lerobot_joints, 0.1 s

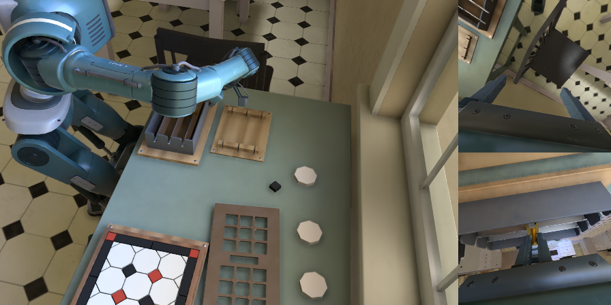R joints 99 34 -116 92 -43 90 59, 351 -139 886, -68 15 -71, -21 -98 0, 12. L joints 117 35 -102 80 -69 98 -136, 515 195 1063, 0 0 -100, 0 100 0, 110. Torso joints 333. Base. Camera 318 -991 1658, 12 64 -76, 99 -13 4
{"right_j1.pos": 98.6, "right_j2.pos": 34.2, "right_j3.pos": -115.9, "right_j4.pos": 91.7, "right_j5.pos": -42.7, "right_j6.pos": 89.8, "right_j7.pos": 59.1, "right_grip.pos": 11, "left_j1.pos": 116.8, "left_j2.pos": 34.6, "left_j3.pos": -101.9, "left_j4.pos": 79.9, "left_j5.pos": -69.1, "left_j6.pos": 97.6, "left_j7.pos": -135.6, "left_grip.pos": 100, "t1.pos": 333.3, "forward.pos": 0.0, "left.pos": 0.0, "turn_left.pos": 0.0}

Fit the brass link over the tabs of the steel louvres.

{"right_j1.pos": 100.1, "right_j2.pos": 34.7, "right_j3.pos": -116.1, "right_j4.pos": 94.5, "right_j5.pos": -44.8, "right_j6.pos": 87.5, "right_j7.pos": 61.0, "right_grip.pos": 0, "left_j1.pos": 116.9, "left_j2.pos": 34.6, "left_j3.pos": -101.9, "left_j4.pos": 79.9, "left_j5.pos": -69.1, "left_j6.pos": 97.6, "left_j7.pos": -135.5, "left_grip.pos": 100, "t1.pos": 333.3, "forward.pos": -0.1, "left.pos": 0.0, "turn_left.pos": 0.0}
